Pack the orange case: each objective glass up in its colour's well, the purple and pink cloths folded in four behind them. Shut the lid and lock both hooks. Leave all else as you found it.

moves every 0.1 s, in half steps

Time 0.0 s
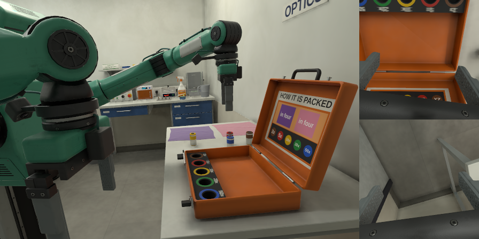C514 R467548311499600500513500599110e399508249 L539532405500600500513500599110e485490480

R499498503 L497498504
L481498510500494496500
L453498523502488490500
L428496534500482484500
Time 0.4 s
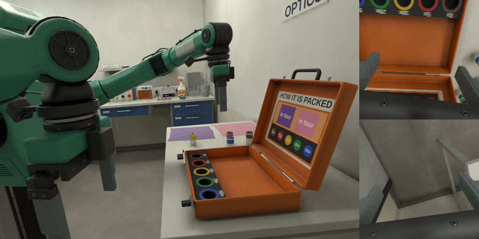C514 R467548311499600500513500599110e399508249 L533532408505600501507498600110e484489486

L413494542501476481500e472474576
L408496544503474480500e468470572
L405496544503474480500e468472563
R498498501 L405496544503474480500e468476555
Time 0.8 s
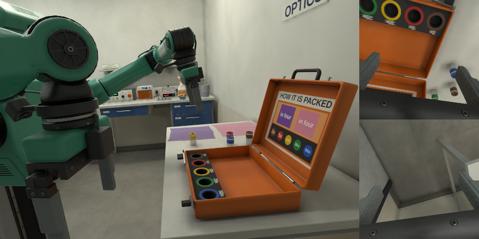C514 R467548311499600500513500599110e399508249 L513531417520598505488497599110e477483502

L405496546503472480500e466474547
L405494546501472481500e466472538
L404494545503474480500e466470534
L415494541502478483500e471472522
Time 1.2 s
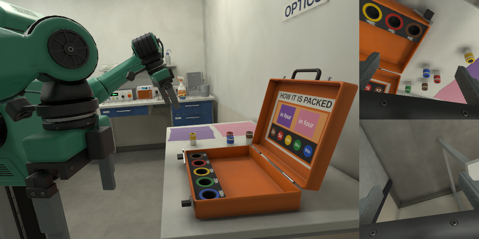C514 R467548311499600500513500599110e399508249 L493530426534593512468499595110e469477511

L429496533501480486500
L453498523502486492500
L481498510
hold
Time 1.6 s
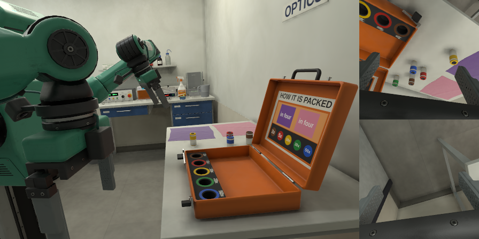C514 R467548311499600500513500599110e399508249 L485530429538591516461500592110e465473514

L498498501500500500500
hold
L498498501500500500460
L506508515499502503460
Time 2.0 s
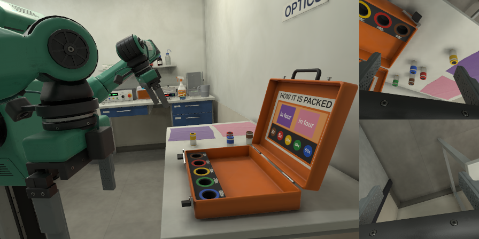C514 R467548311499600500513500599110e399508249 L485530429538591516461500592095e465473513

L519524535498506508460
L530538556497510511467
L537546569496512514500
L537548573497512515500
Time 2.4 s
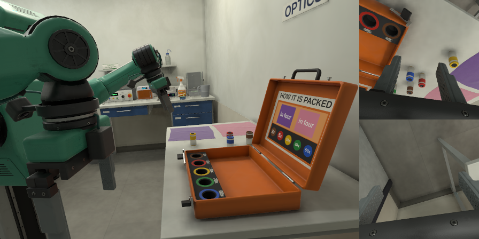C514 R467548311499600500513500599110e399508249 L492539442530595511468499595052e463483525

L539548572497512515500e472554567
L539550572496512514500
L538550571496512514500
L539550572497512515500
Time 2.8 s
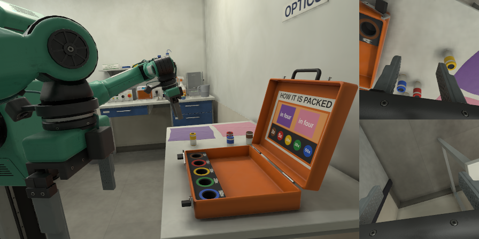C514 R467548311499600500513500599110e399508249 L500550457520598506477499597052e457495539

L539548572497512515500
L539548572496512514500
L539548572498512513500e477530528
L536548572498512513500
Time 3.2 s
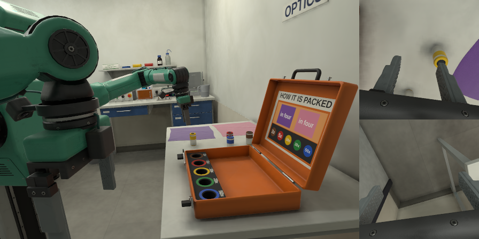C514 R467548311499600500513500599110e399508249 L509561473509600502486499599052e451504547

L537546569498512513500
L534542564498512513500
L528534553498510510500
L515520533499506507500
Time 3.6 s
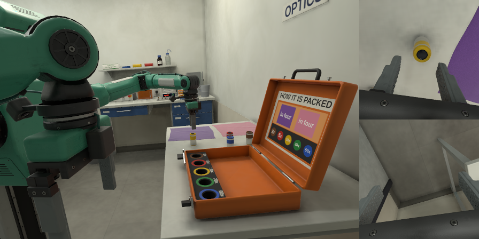C514 R467548311499600500513500599110e399508249 L516570485500600500494500600052e449510550

L505506513
hold
hold
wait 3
L497496499
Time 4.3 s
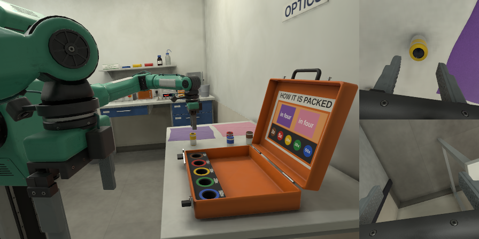C514 R467548311499600500513500599110e399508249 L516570486500600500495500600052e449510550

hold
hold
L497502499
L495520498
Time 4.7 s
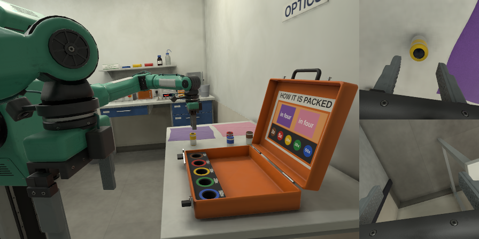C514 R467548311499600500513500599110e399508249 L516570486500600500495500600052e449510550

L492540498
L495546498e505508497
L496544500
L497540499499500498500
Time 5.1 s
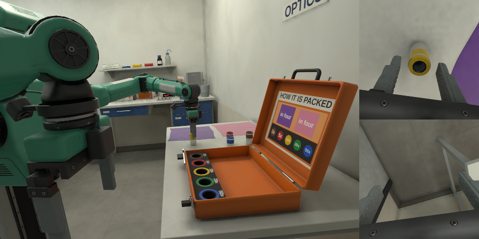C514 R467548311499600500513500599110e399508249 L515579485500600500495500600052e449512550

L497534499
L498520501
L498506501
hold
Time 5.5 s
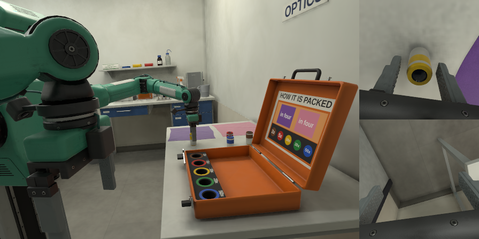C514 R467548311499600500513500599110e399508249 L515584485500600500495500600052e449514550

L497498499500500500471
hold
hold
hold
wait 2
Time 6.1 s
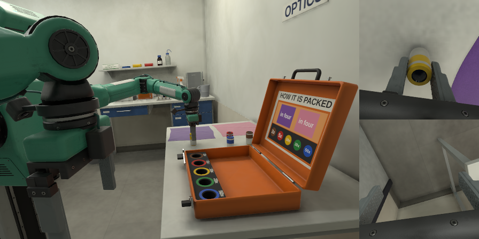C514 R467548311499600500513500599110e399508249 L515584485500600500495500600031e449514550

L498470501
L499442494
L500432466
L500438436e535468468
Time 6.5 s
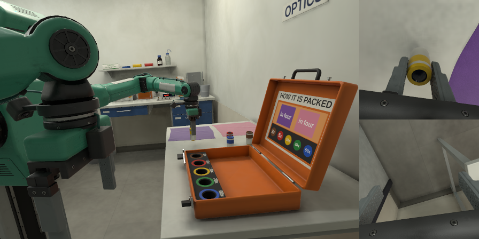C514 R467548311499600500513500599110e399508249 L515575483500600499494501600031e450512549

L501454416e550466453
L498468406e555474446
L496480403e557480440
L495484401500500500500e557484436
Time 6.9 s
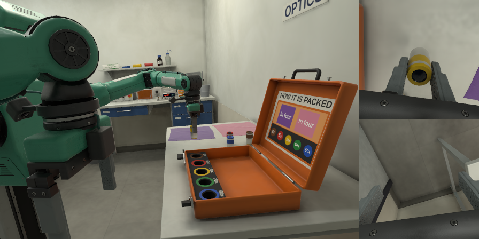C514 R467548311499600500513500599110e399508249 L515568463500600500495500600031e461505539

L497486402e555484432
L497488402e551484430
L497488400e550484424
L498488399e548486420
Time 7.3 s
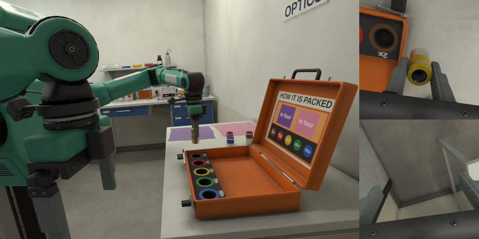C514 R467548311499600500513500599110e399508249 L515566441500600500494500600031e472502523

L500488402e544490417
L500488402e541492415
L498488403e535492413
L500486402e532492411
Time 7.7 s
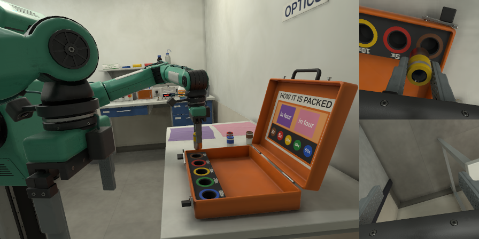C514 R467548311499600500513500599110e399508249 L516564420500600500494500600031e481499505

L501486404e528494408
L499486405e524496408
L501490420e517498421
L500490441
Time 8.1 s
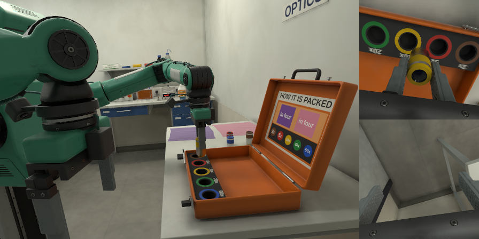C514 R467548311499600500513500599110e399508249 L516562399500600501495499600031e486498487

L499492469
hold
hold
hold
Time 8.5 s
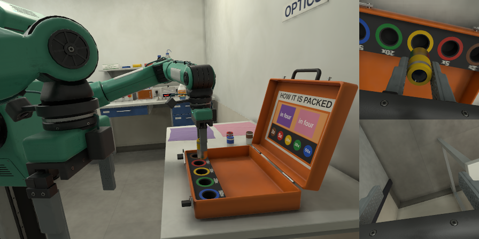C514 R467548311499600500512500599110e399508249 L517561395500600500494500600031e487498483

hold
hold
hold
L497498504
hold
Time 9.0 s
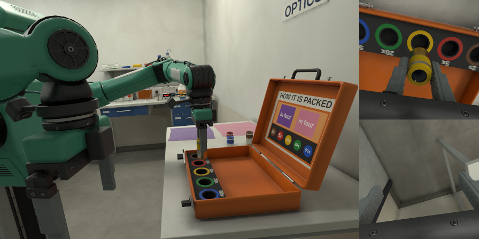C514 R467548311499600500513500599110e399508249 L517562395500600500495500600031e487498483

hold
L499496503
hold
L496508502
L492530502
L492544502
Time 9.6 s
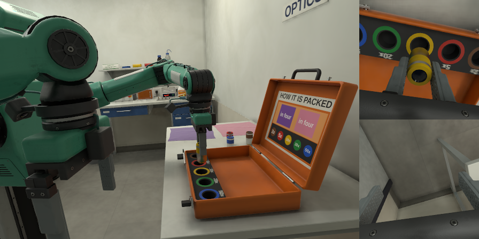C514 R467548311499600500513500599110e399508249 L516566395500600500495500600031e487499484

L494546501
L495542503
L496534502
L498528501e503512494
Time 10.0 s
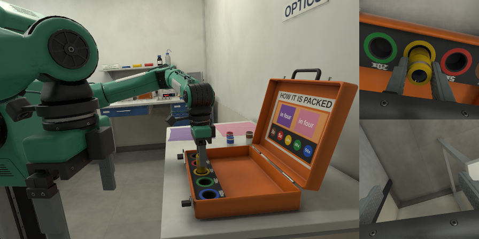C514 R467548311499600500513500599110e399508249 L515574395500600500495500600031e488504484

L499528503
L499520503
L499512503
L498504501502500499510
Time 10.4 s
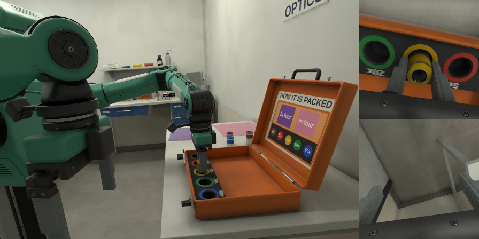C514 R467548311499600500513500599110e399508249 L516580395500600500495500600031e489506483

L496500502502500499509
hold
hold
hold
hold
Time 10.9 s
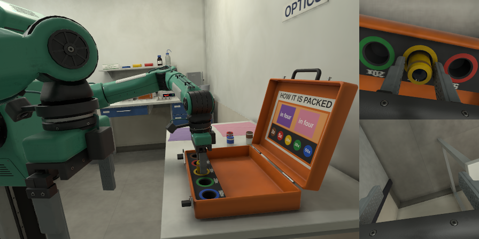C514 R467548311499600500513500599110e399508249 L515580395500600501495499600040e489506483

L499464503498500501500
L501432506498498501512
L511420528497492499500
L523430551497488499500e487468539
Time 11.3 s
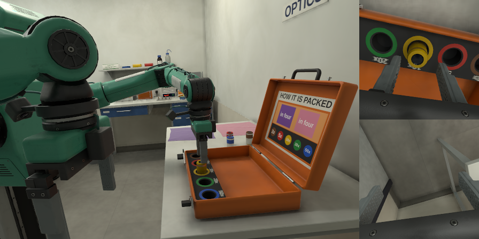C514 R467548311499600500512500599110e399508249 L517569397500600500492500600052e487502486

L536454576500484500500e484478551
L545478589501484502500e486496555
L551494595501486502500e485506560
L551500595500486500500e486510555
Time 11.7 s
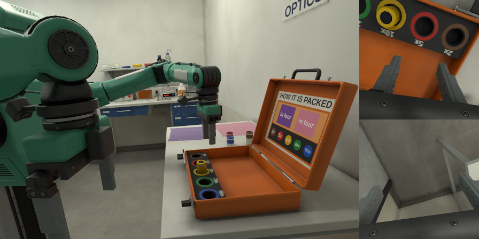C514 R467548311499600500513500599110e399508249 L526562415500600499481500598052e484499498

L550504598500488500500e485512553
L550506598500490500500
L551508595500490500500
L550510594502490499500
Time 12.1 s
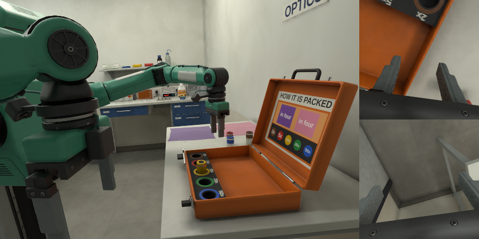C514 R467548311499600500513500599110e399508249 L537564436499600499473501596052e480502510

L551512595501492497500e489512531
L550512594499492498500e491510525
L551510595500492500500
L551512595502494499500
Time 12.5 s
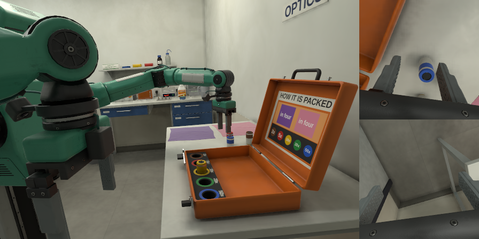C514 R467548311499600500513500599110e399508249 L548567456500600499467501594052e477505517

L553512594502496499500
L551510591500496500500
L542508579499496498500e503512501
L531506563501496497500e504508498
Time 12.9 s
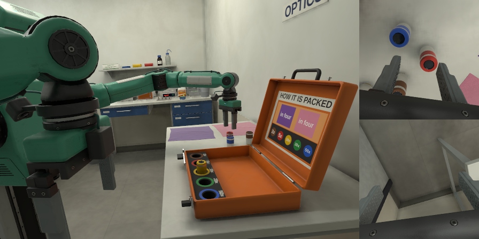C514 R467548311499600500513500599110e399508249 L559570475499600499464501593052e477509519

L516500534e505500493
Le505502493
hold
hold
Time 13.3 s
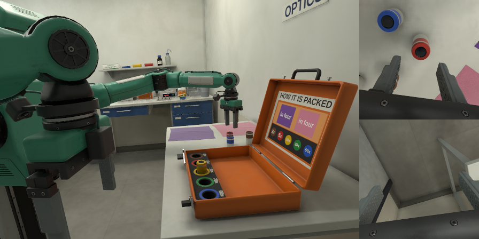C514 R467548311499600500513500599110e399508249 L561570480500600500463500593052e476509519

L493520499500498500500
L490540498
L490548498
L493544499
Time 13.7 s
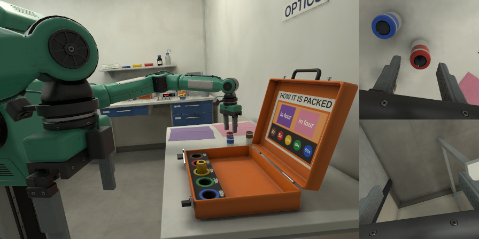C514 R467548311499600500513500599110e399508249 L560577479500600500462500593052e476512520

L496540500
L497534499
L498518501e503504494
hold
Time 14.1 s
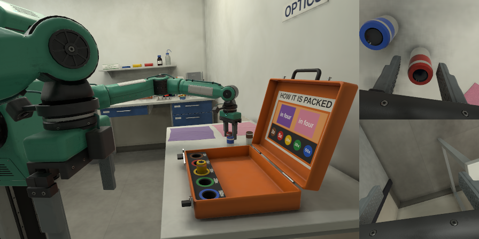C514 R467548311499600500513500599110e399508249 L560585479500600500462500593052e477515520

hold
L497498499500500500470
hold
hold
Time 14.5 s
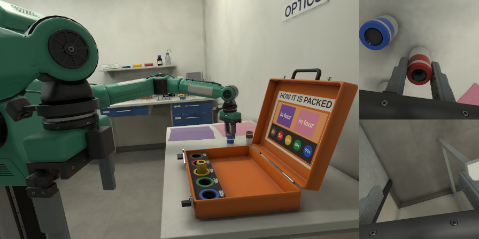C514 R467548311499600500513500599110e399508249 L560584479500600500462500593031e477515520

hold
hold
hold
L497470499
L494440497500502500500
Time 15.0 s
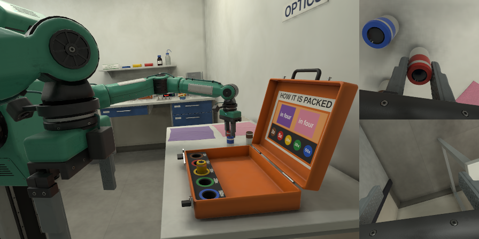C514 R467548311499600500513500599110e399508249 L560581479500600500463500593031e477514520

L478420480500506500500
L458420459500510500500
L444434442500512500500e491466505
L437452432500512500500e492468502
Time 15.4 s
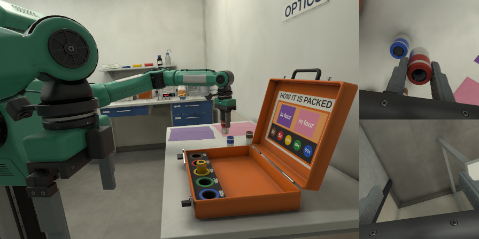C514 R467548311499600500513500599110e399508249 L551566469500600500469500595031e474507523

L435468424500510500500e499476494
L436476418500510500500e504482486
L439482415501510502500e510486476
L440486412499510503500e515488469
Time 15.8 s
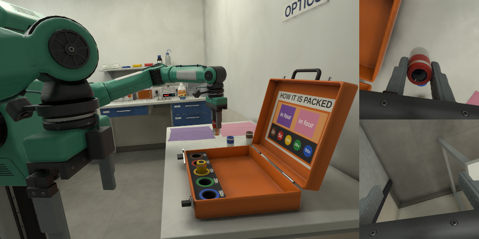C514 R467548311499600500513500599110e399508249 L537562451500600501477499597031e474502521

L441488411498510501500e518492466
L446490411500512500500e520492460
L446494411500512500500e522490452
L447496408500512500500e522490448
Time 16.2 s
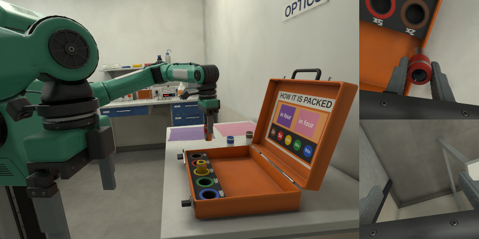C514 R467548311499600500513500599110e399508249 L526560432500600501485499599031e478499513

L448498410500514500500e523494445
L448500410498514501500e523494440
L456500426498512501500e517494448
L464500442500512500500
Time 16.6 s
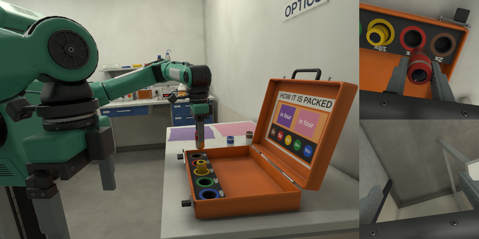C514 R467548311499600500513500599110e399508249 L516561414500600501495499600031e482497501

L480500470
hold
hold
hold
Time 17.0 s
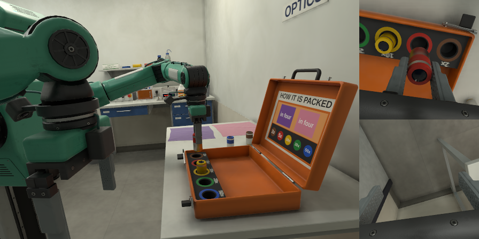C514 R467548311499600500513500599110e399508249 L515561411500600501497499600031e483497498

hold
L498496501
L498508501
L499530503497502499500
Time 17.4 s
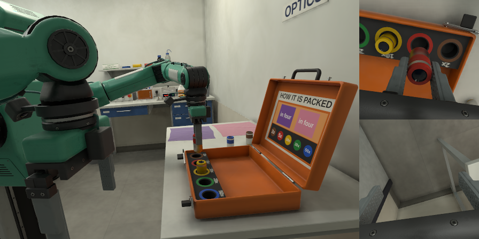C514 R467548311499600500513500599110e399508249 L515563411500600500497500600031e483498498

L499546503
L499546503
L498542501
L498536501e506518494
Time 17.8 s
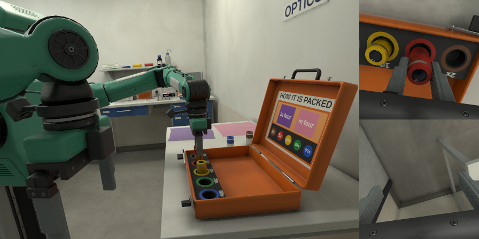C514 R467548311499600500513500599110e399508249 L515573411500600500497500600031e485503499

L498530501e504512495
L496528502e504514495
L498524501e504516495
L500512500e503508496
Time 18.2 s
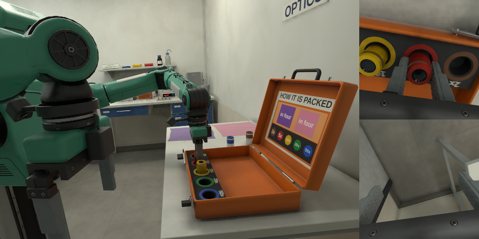C514 R467548311499600500513500599110e399508249 L515579411500600500497500600031e485506498

L498504501500500500510
L498500501499500498509
hold
hold
hold
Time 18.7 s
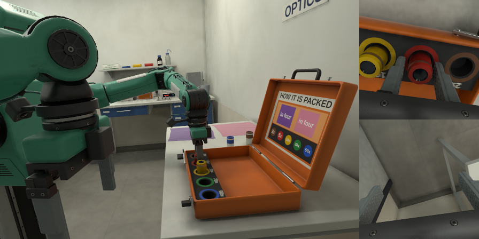C514 R467548311499600500513500599110e399508249 L515580411500600499498501600040e485506498

L499498503
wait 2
L497466504500498500500
L499436507501498502512
L510422519
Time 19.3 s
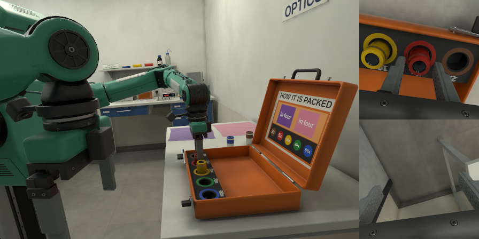C514 R467548311499600500513500599110e399508249 L515573411500600500497500600048e485503499

L523430540e486470521
L543448559
L559472573
L566492578
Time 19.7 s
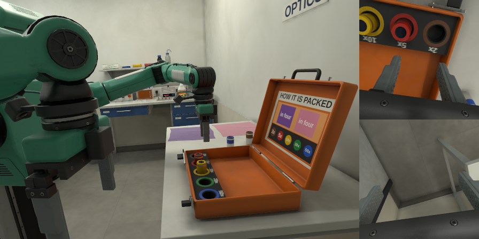C514 R467548311499600500513500599110e399508249 L524562422500600500497500600052e481500505

L569500579
L565504576e493512522
L565506576e493508517
L565510579
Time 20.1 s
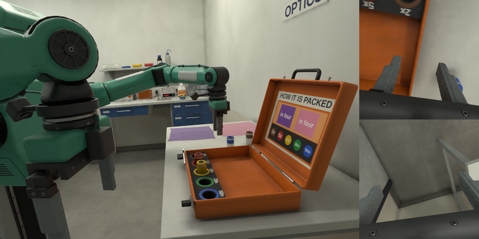C514 R467548311499600500513500599110e399508249 L539563439499600500497500600052e479502511

L562516578
L560520579
L559520577
L549518567e504514498
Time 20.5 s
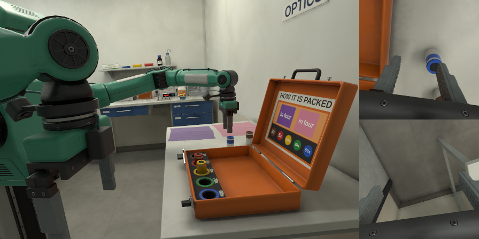C514 R467548311499600500513500599110e399508249 L552567456499600500497500600052e479507514

L536514551e503508496
L520506528
L505500509
L498498501
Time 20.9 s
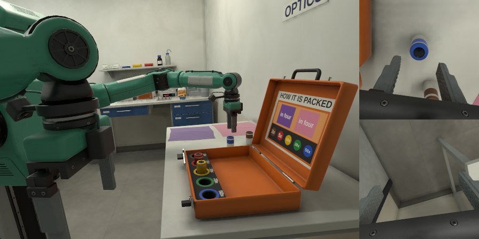C514 R467548311499600500513500599110e399508249 L557570463499600500497500600052e479508514

hold
L498502501
L496520500499500498500
L490540498
